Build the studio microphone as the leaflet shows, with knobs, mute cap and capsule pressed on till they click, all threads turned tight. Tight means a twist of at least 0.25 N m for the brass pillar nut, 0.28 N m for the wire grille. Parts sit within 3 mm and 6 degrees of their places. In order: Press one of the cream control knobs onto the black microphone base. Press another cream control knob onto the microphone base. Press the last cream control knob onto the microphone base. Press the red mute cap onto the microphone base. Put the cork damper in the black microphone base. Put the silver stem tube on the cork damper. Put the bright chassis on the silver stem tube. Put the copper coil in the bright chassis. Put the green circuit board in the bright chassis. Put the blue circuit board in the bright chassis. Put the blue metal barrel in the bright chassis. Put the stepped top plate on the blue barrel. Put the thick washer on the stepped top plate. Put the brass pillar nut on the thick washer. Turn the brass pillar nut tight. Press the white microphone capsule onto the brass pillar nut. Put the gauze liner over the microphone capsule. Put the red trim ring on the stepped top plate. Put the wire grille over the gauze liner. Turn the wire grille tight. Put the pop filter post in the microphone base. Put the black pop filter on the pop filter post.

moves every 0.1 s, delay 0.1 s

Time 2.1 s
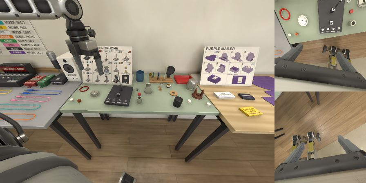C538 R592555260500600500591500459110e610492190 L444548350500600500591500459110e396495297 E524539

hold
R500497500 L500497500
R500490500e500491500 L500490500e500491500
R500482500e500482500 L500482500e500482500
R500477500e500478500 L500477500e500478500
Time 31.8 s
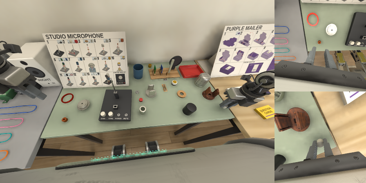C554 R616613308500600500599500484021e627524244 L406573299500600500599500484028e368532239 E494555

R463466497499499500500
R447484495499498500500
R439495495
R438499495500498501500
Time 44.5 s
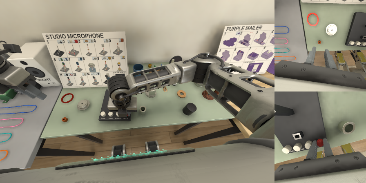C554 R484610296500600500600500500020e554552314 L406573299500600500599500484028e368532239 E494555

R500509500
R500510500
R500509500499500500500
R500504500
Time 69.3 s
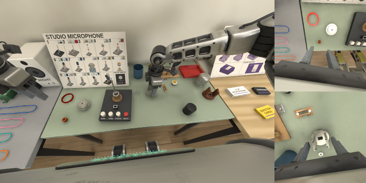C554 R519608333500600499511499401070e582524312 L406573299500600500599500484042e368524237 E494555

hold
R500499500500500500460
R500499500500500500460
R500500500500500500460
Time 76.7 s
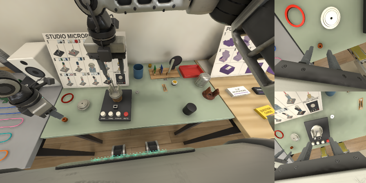C554 R477562321500600500600500504056e550506315 L406604293500600499583500444045e368528235 E494555

R563498498499494499500 L500509498501504500500e499498502
R563500497499494499500
R563501497500494499500
R563501497500494499500e558506475
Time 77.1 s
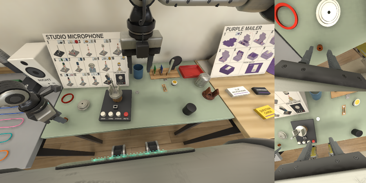C554 R504560320500600500599500513056e576506312 L405610292500600500577500437045e368528236 E494555

R563502497499494500500e556508469
R563504497499494500500
R563507497500494499500
R562511497500494499500
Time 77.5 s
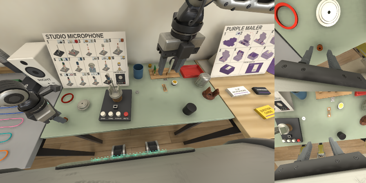C554 R531560319499600500598501522056e601510299 L405610291500600500578500437045e368528236 E494555

R561516498500494499500
R560519498500494499500
R559521497499495499500
R550519497499495499500
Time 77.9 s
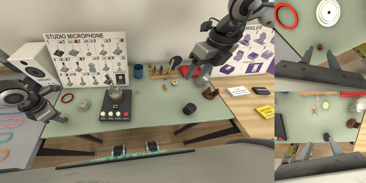C554 R554565318499600500596500529056e618519279 L405609291500600500578500437045e368528236 E494555

R538514498500496499500
R523508499
R510504500
hold
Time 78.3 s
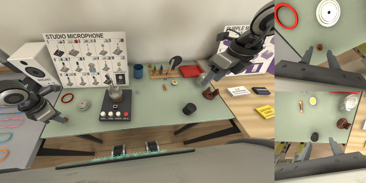C554 R574573316500600500593500536056e624524265 L405609292500600500578500437045e368528236 E494555

hold
hold
L499507500
L499513500
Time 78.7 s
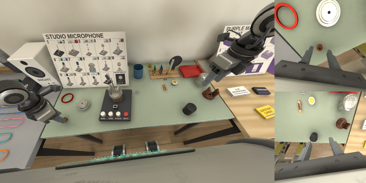C554 R575573316500600500593500535056e624524264 L405609291500600500578500437045e368528236 E494555

L499515499
L499513499
L500508500
hold
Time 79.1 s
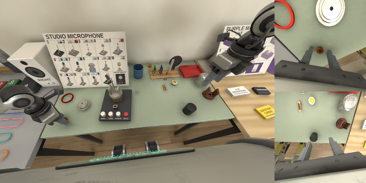C554 R575573316500600500594500535056e624524265 L405616291500600500578500437045e368529238 E494555

L500500500
L500500500500500500460
L500500500500500500460
L500500500500500500476
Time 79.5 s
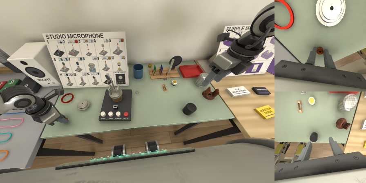C554 R575573317500600500594500535056e624524265 L405616291500600500578500437020e368529238 E494555

hold
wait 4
L504486502500501500500
L509470505500502500500
L515456507500504500500
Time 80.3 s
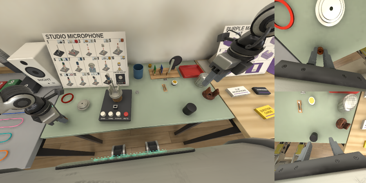C554 R575573316500600500594500535056e624524264 L406614292500600500577500436020e368529238 E494555

L520448509499506500500
L523444510499507500500e503488516
L523442511500507500500e504484520
R500500500 L523442511500507500500e505482524
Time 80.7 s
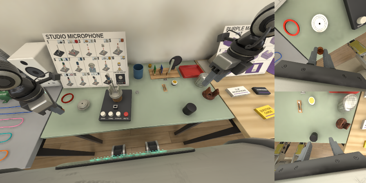C554 R575573317500600500594500535056e624524265 L414592295500600500572500430020e368526241 E494555

L525444511499508500500e508480530
L533449515499509500500e512476539
L541458519500511500500e518474546
L549473523500513500500e526474552
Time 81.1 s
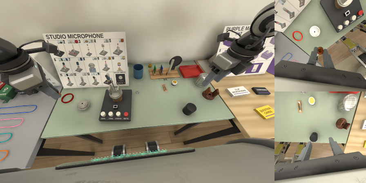C554 R575573317500600500594500535056e624524265 L425568301500600500563500422020e371517253 E494555

L555487526500515499500e533480555
L557496527500516499500e539486554
L558500527500516499500e544489550
L557503526500515499500e546492544
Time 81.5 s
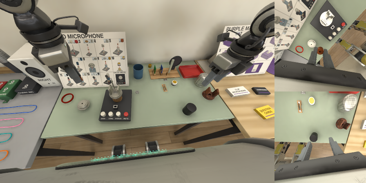C554 R575573317500600500594500535056e624524265 L448560311499600500545500410020e385508277 E494555

L552507524501514499500
L533515516501510500500
L513520507
L502515502
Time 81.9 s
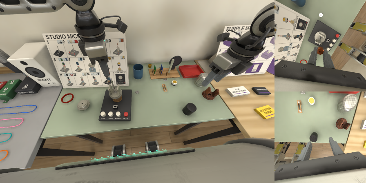C554 R575573316500600500594500535056e624524265 L469563321499600499526500403020e403506292 E494555

hold
hold
L500500500
hold
L500502500
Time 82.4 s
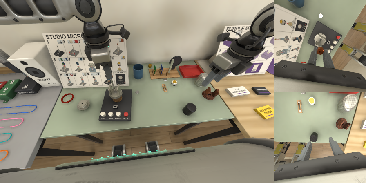C554 R575573317500600500594500535056e624524265 L470567321500600500526500403020e403508293 E494555

L500504500500500499500
L500506500
L500506500
L500504499
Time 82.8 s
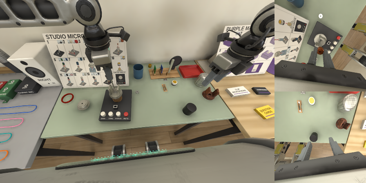C554 R575573317500600500594500535056e624524265 L470569321500600500526500403020e403509293 E494555

hold
hold
hold
L500510501
L500520501
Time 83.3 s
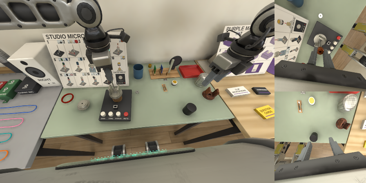C554 R575573317500600500594500535056e624524265 L470570321500600500526500403020e403510293 E494555

L500528500
L500531499
L500531500e501512503
L500529500
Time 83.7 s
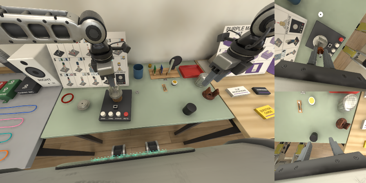C554 R575573317500600500594500535056e624524265 L470579321500600500526500403020e403515295 E494555

L500523500
L500516500
L500508500
hold
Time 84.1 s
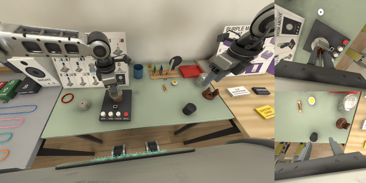C554 R575573317500600500594500535056e624524265 L470591321500600500526500403020e404520296 E494555

hold
L500500500500500500511
hold
hold
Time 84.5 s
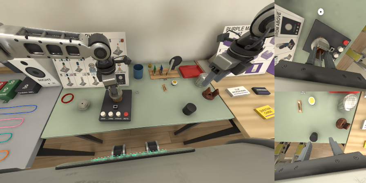C554 R575573317500600500594500535056e624524265 L470592321500600500526500403031e404520296 E494555

hold
R499500502 L500497500
R491503511500501500500 L500486500
R482506523500503500500 L498475499500497500500
R473509536500504500500e481491543 L485473495500491500500
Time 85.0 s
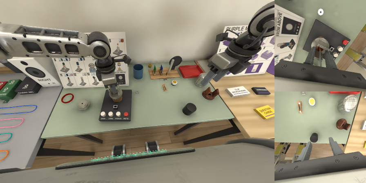C554 R573574319500600500594500535056e624524267 L470589321500600500526500403031e403519296 E494555

R466511545500505500500 L469475490500484500500
R463511548500506500500 L455482485500477500500e464489468
R462513549500506500468 L447490482499472500500
R462513549501506500500 L444494480499470500500
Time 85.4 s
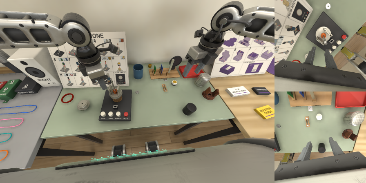C554 R562577334501600499596500529056e613521288 L460579318500600501542500409031e393514286 E494555

R462514549501506500500 L442494480500470500500
R463518549501506501500 L441494479500470501500
R464522548501506501500 L441494479499471501500
R465525546501506500500 L442494480499471500500
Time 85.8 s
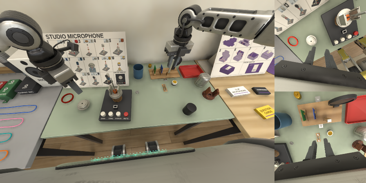C554 R544585358500600499598500519024e593523307 L433576308500600501581500442031e375516264 E494555

R467526542501505500500 L445495481499473500500
R474522534501504500500 L456496485499478501500
R483516524501503500500 L469497490500484501500
R492509513 L484498495500492501500
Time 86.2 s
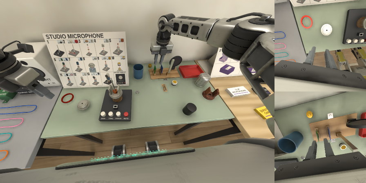C554 R530595376501600499599500511024e569530317 L410574300501600500597499477031e369522241 E494555

hold
R500500501
hold
R500501500
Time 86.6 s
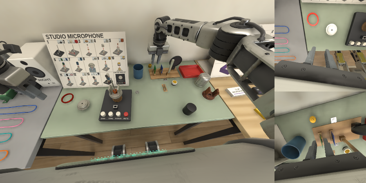C554 R528597379500600499599500510024e563532317 L406573299500600500599500484031e368523237 E494555

R500507501
R501514501
R500516500
R500514500
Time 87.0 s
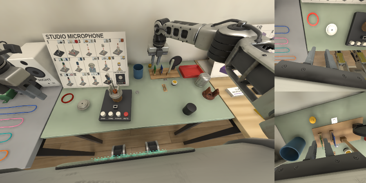C554 R528600379500600500600500510024e563533317 L406573299500600500599500484031e368523238 E494555

R500509500
hold
R500500500
R500500500501500501476
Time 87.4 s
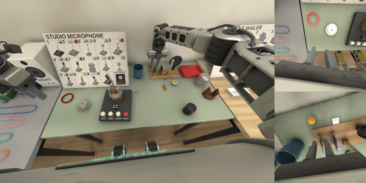C554 R528604379500600500600500510024e562535317 L406573299500600500599500484031e368523238 E494555

hold
R501500500500500500500
hold
hold
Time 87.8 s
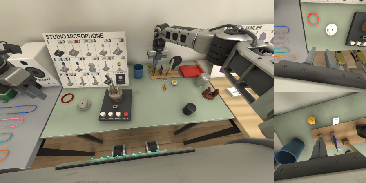C554 R528604379500600500599500510000e563535317 L406573299500600500599500484031e368523238 E494555

hold
R500492500
R500484500
R500479497500501500500
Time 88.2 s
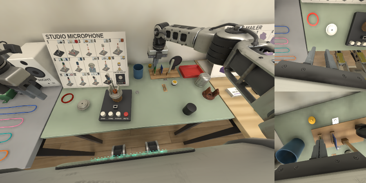C554 R528602379500600500599500510000e563535317 L406573299500600500599500484031e368523238 E494555

R499478491500503500500
R497480480500511500500e523482496
R496484467500519500500
R495485455499524500500
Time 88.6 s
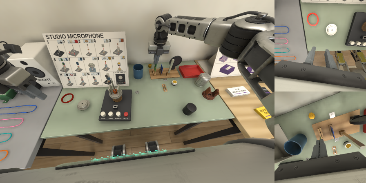C554 R527593373500600501600500498000e569529316 L406573299500600500599500484031e368523238 E494555

R494484447499527500500
R493484444499529500500
R491484445499529500500
R484483449499529500500
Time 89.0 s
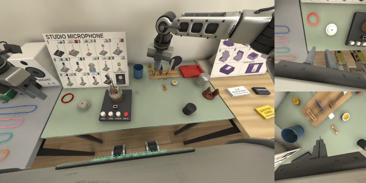C554 R524587350500600501591500459000e583522312 L406573299500600500599500484031e368523238 E494555

R475482454499529500500
R464482461499529500500
R456482468499529500500e469485511
R452482473499529500500
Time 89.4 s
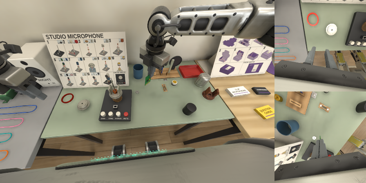C554 R514580333501600501569500428000e583518312 L406573299500600500599500484031e368523238 E494555

R451483476500528500500
R451485479500528501500
R452487482500527501500
R452491487500525500500
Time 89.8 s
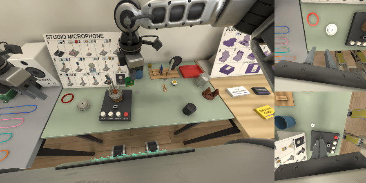C554 R493573322501600500533500406000e565512316 L406573299500600500599500484031e368523238 E494555

R455497490500522500500
R469505494500515501500
R484509498500508501500
R495508500
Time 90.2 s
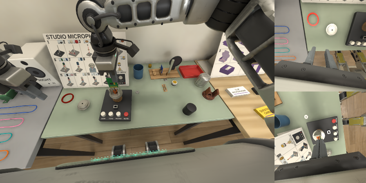C554 R475572318501600500501500400000e547510316 L406573299500600500599500484031e368523238 E494555

R499503501
hold
hold
R500501500
R500503499
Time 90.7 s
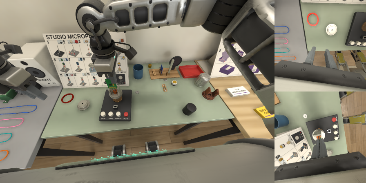C554 R474573318500600500499500400000e545512316 L406573299500600500599500484031e368523238 E494555

R500506499
R500507500
hold
hold
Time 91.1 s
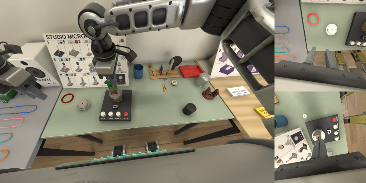C554 R474575318500600500500500400000e545513317 L406573299500600500599500484031e368523238 E494555

hold
R500513500
R500525500
R500525500
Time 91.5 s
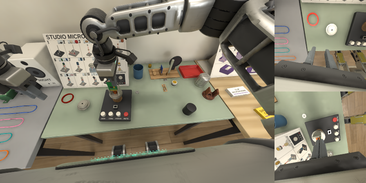C554 R474579318500600500500500400000e545514317 L406573299500600500599500484031e368523238 E494555

R500518500
R500510500e500501500
hold
hold
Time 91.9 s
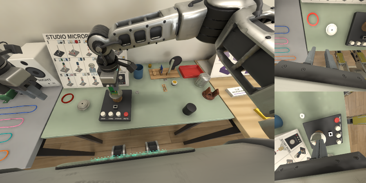C554 R474586318500600500500500400000e544517317 L406573299500600500599500484031e368523238 E494555

R500500500500500500510
hold
hold
hold
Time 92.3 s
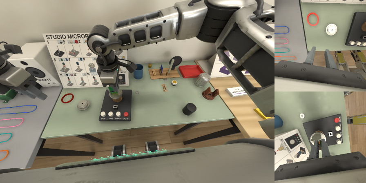C554 R474586318500600500500500400010e544517317 L406573299500600500599500484031e368523238 E494555

R501498500
R502490502500499500500
R506482506500496500500
R518486517500489500500
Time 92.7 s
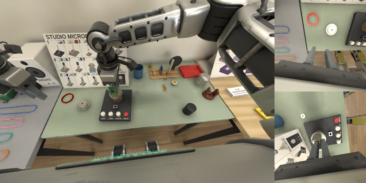C554 R474583318500600500501500400010e545516317 L406573299500600500599500484031e368523238 E494555

R530496528500481500500
R536504534500474500500
R537508535500471500500
R539510537500469500500
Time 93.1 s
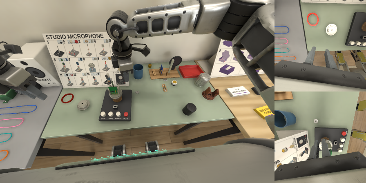C554 R487582331500600500532500405010e556516318 L406573299500600500599500484031e368523238 E494555

R542511539500469500500
R543512540500468500500
R543512541500468500514
R543512541500468500500
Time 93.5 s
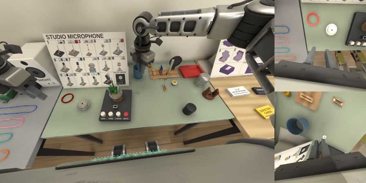C554 R505586348500600500572500430010e569521316 L406573299500600500599500484031e368523238 E494555

R543512541501468500500
R542512539501468500500
R540511538501469499500
R538512536501471499500
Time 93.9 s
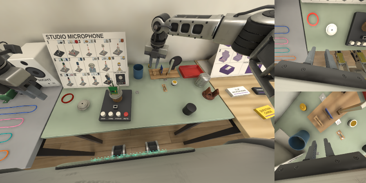C554 R524592365500600500596500470024e575525315 L406573299500600500599500484031e368523238 E494555

R536512534500474500500
R529511527500479500500
R520509519501485500500
R510505510501492500500
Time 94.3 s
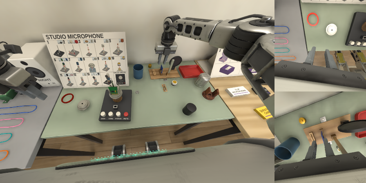C554 R538596377500600499600500502024e573530315 L406573299500600500599500484031e368523237 E494555

hold
R499500501500499499500
hold
hold
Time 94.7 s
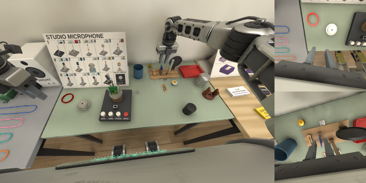C554 R540597380500600500600500510024e571531316 L406573299500600500599500484031e368523238 E494555

R500507500
R500514501
R500517501
R500514500501501500500
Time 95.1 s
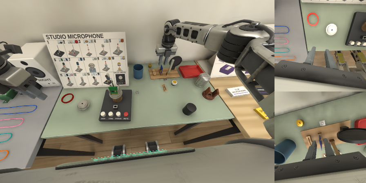C554 R540601380500600499599500510024e570532316 L406573299500600500599500484031e368523238 E494555

R500509499
hold
R500500501
R500500501500500500476
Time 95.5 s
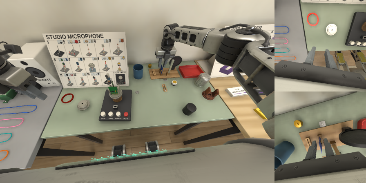C554 R540605380500600500600500509024e570535316 L406573299500600500599500484031e368523238 E494555

R500500500
hold
hold
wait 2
R500491500
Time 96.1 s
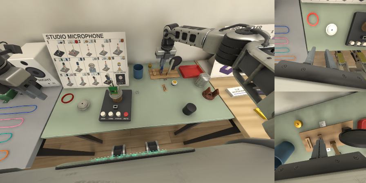C554 R540605380500600500600500509000e569535316 L406573299500600500599500484031e368523238 E494555

R498483499
R493479495500504501500
R487479488500510501500
R477476480500516500500
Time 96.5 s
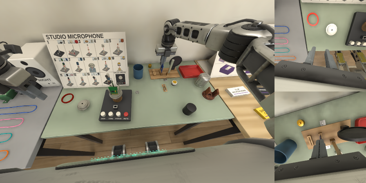C554 R539599379500600500600500507000e571531316 L406573299500600500599500484031e368523238 E494555

R468475473499520500500e505481499 Le500501500
R464478470499525500500
R463483469500530500500
R460485467500531500500
